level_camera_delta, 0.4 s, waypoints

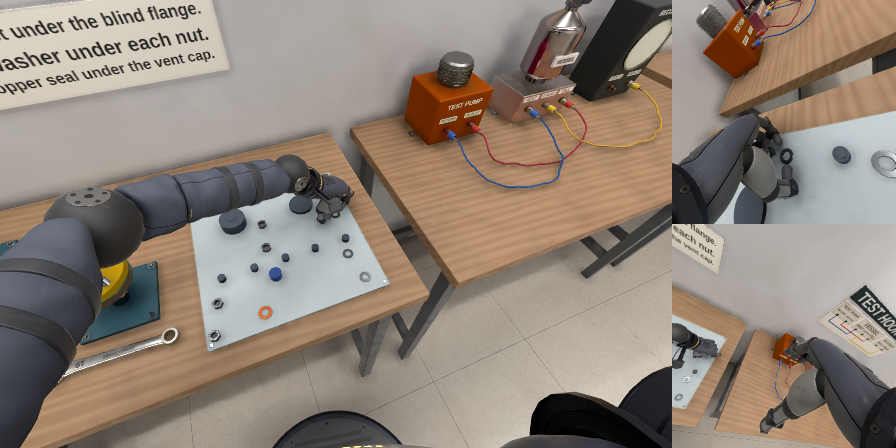R 215 93 397, 0 100 0, -17 0 99, 96, tips 15 -12 123, 21 106 124, 4 106 125, -13 107 122, -28 104 102. L -2 603 496, 0 100 -1, -70 0 -72, 20, tips 17 -23 107, 17 -71 108, 6 -44 74, -10 -40 66, -22 -39 60. Camera 602, 0 79 61, 100 0 0

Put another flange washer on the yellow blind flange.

R500500500500500500500 L500503500500500500499t500498500i500502500m500500500r500500500l500500500
